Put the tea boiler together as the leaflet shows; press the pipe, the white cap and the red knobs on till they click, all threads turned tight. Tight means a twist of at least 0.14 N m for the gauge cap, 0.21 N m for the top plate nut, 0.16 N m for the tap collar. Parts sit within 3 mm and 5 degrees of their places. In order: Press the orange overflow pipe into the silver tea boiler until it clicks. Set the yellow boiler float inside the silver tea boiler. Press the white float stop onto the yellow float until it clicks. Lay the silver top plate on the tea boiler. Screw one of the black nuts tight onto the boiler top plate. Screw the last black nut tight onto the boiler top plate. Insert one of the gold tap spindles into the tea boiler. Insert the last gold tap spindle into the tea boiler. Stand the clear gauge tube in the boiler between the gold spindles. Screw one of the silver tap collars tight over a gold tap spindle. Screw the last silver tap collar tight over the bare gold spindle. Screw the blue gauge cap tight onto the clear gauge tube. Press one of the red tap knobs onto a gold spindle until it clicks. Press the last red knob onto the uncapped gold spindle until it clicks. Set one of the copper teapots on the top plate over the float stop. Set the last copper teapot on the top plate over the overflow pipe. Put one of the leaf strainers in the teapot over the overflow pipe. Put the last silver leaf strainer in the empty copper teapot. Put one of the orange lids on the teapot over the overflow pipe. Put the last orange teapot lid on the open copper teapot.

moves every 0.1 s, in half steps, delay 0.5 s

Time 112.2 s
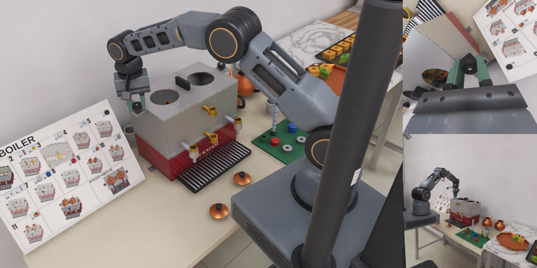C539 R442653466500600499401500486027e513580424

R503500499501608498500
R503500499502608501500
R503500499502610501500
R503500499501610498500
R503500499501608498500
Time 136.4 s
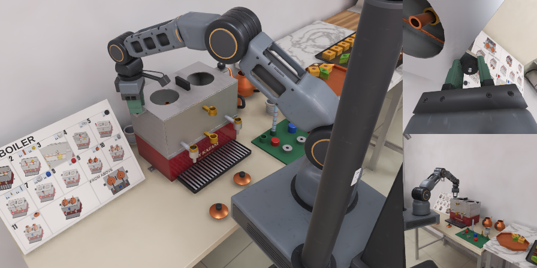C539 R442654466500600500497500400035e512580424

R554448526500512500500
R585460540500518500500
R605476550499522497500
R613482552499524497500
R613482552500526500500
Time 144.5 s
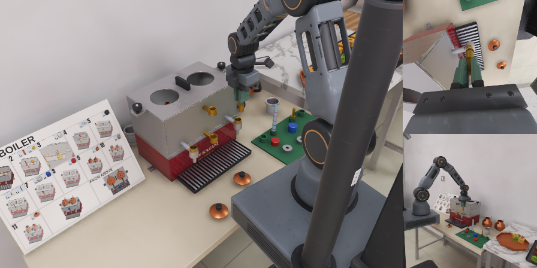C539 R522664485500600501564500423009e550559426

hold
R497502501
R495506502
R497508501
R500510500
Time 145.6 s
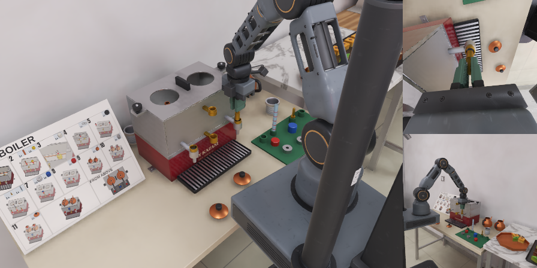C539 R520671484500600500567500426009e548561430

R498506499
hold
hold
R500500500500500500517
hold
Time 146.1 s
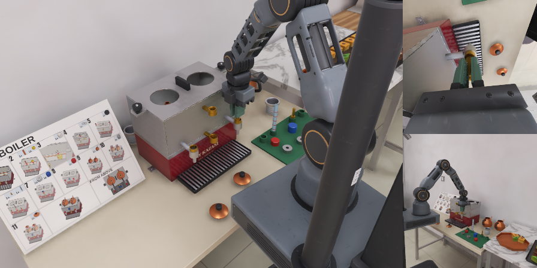C539 R520677485500600500567500426009e546563433

hold
hold
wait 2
R500496500
R500484500
R502470501500498500500
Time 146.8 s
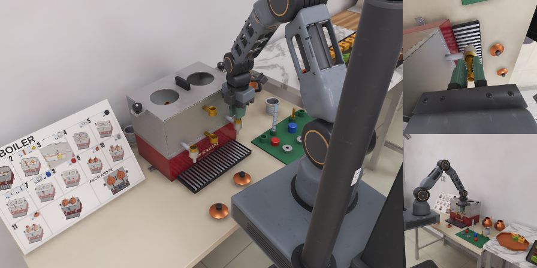C539 R520677485500600500567500426020e546564434

R515452510500496500500
R533448524500492500500
R562478546500484500500
R587516563498478499500
R598534571498476499500
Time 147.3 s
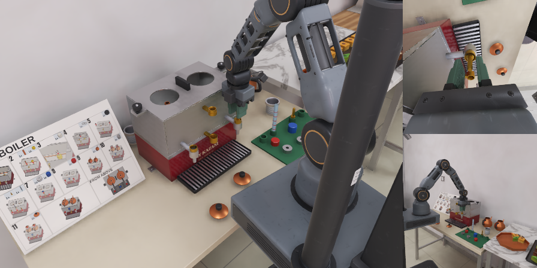C539 R520675484500600500567500426026e546563433

R600536572500476500500
R598534571500476500500
R598534571501474498500
R600536572501474498500
R598536571500476500500
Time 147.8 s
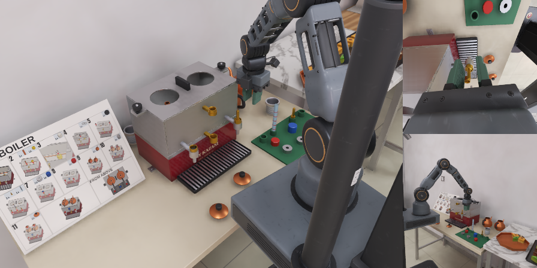C539 R536670496500600500577500436026e553562434

R595540569502478501500
R585548562503478499500
R559562542501484498500
R533572524501492498500
R512560511
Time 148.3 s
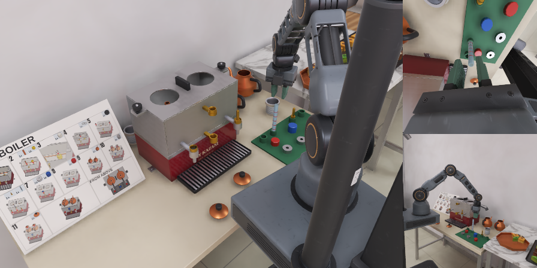C539 R563679516500600499590500456026e564574449

R503540504
R499520502
R498508499
R498502499
hold
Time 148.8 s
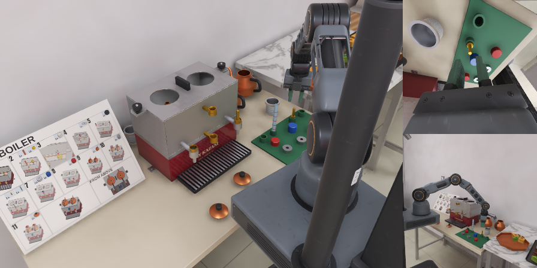C539 R580695528500600500595500469026e573591461

hold
R500510500
R499520502
R499530502
R500536500
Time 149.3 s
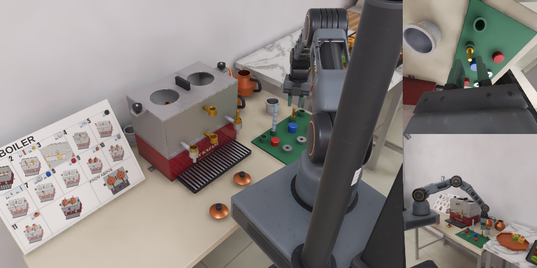C539 R580699528500600500595500469026e574595463

R500532500
R500524500
R500512500
hold
hold
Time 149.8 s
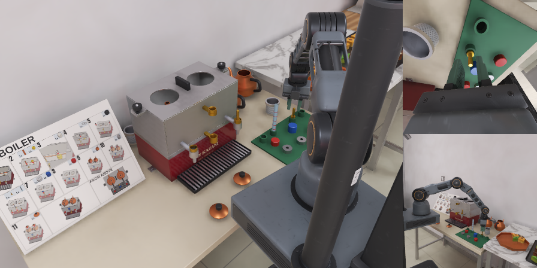C539 R580704528500600500595500469026e574598464

R500500500500500500474
hold
hold
hold
hold
hold
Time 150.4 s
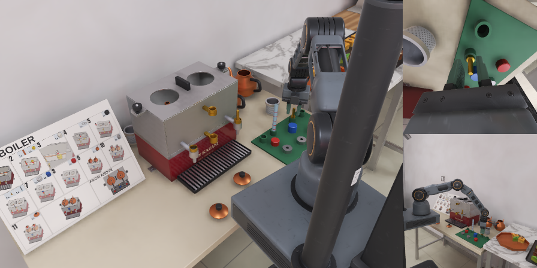C539 R580708528500600500595500469026e574601465

hold
R500496500
R500490500
R500482500
R500472500
R499444497
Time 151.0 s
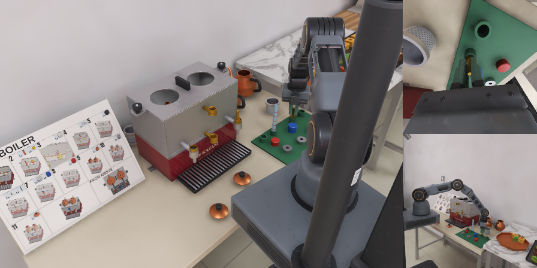C539 R580708528500600500595500469009e574602465

R497416494500498500500
R485402477500492500500
R472402454499488502500
R454424427497482501500
R442452407498474499500
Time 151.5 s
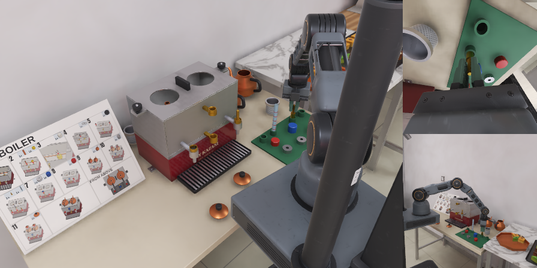C539 R580703528500600500595500469009e574599464

R436474397500472500500
R433482394499472502500
R429486394497470501500
R424486398498470499500
R419486404500470500500
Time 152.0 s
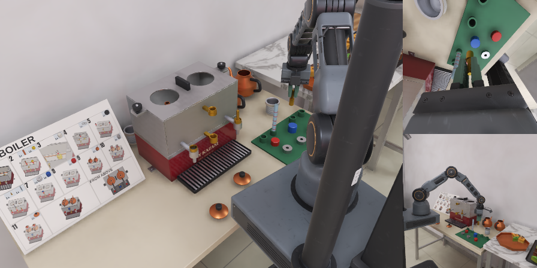C539 R572680516500600500598500480009e570577452

R414486410499470502500
R407486418497468501500
R399484425497468501500
R393484433499470502500
R390486443500470500500
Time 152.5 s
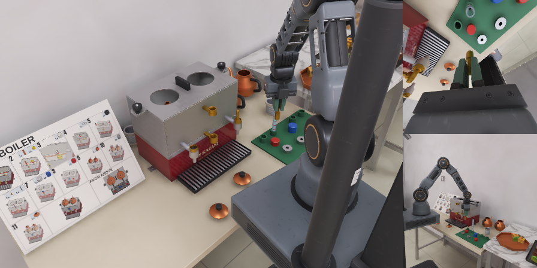C539 R553675487501600501600499508009e562561434

R385486452500470500500
R380486458499470502500
R379486460497472501500
R382486462499472502500
R391488466499474502500
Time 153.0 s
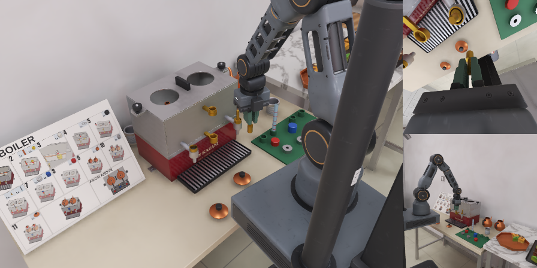C539 R526670466500600500593500536009e553555420

R409492471499478502500
R442504481499486502500
R472514492500494500500
R489514499500498500500
R494508499
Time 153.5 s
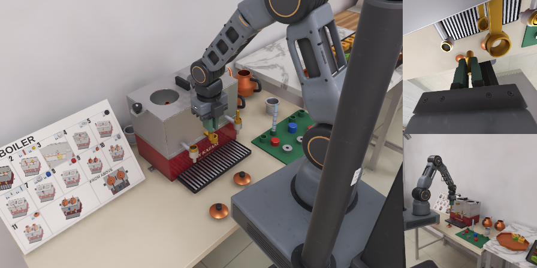C539 R495666454500600500580500560009e541556415

R498502499
hold
hold
R501504498
R501506498
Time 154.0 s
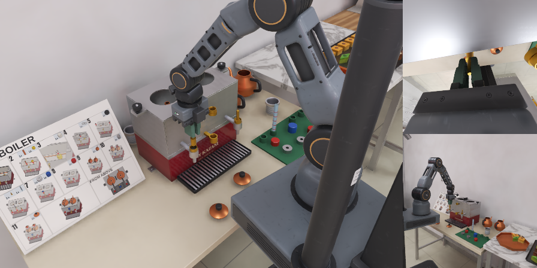C539 R484668451500600500574500567009e534559415

R501508498
R500510500
R500520500
R500528500
R501528498
R500520500
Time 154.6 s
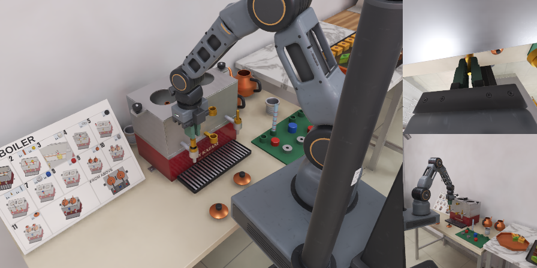C539 R484669451500600500574500567009e533560415

R500514500
R500512500
hold
hold
hold
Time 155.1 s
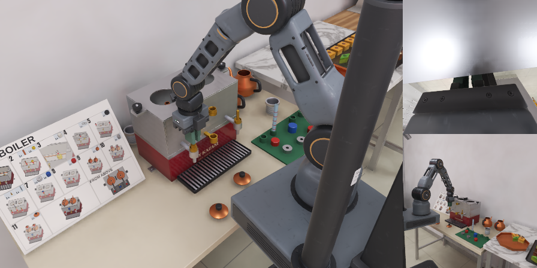C539 R484675451500600500575500567009e530562417

R501500498500500500522
hold
hold
hold
hold
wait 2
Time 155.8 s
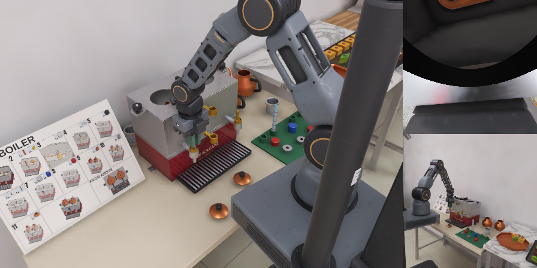C539 R484677451500600500575500567009e529563418

hold
R499492502
R499476502
R510458503500502500500
R529442506500506500500
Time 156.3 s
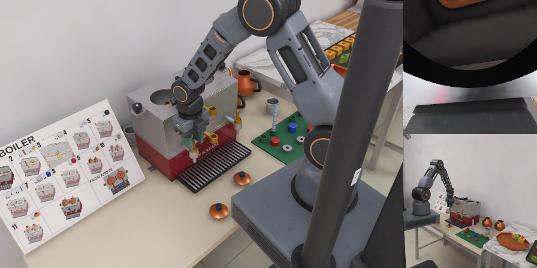C539 R484677450500600500574500567031e529563418

R561452513500514500500
R598484519500524500500
R618508525500530500500
R622516529500530500500
R621516536500532500500
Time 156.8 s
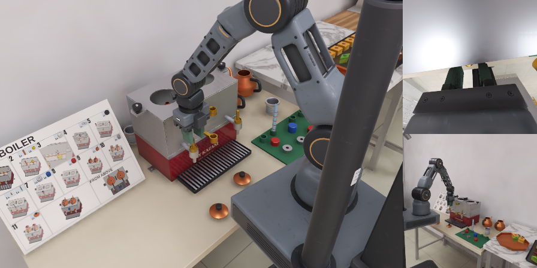C539 R485671451500600500575500566031e532561416

R618516545499532497500
R611516560499532497500
R601518575501534498500
R589518589501534498500
R578516601501532498500
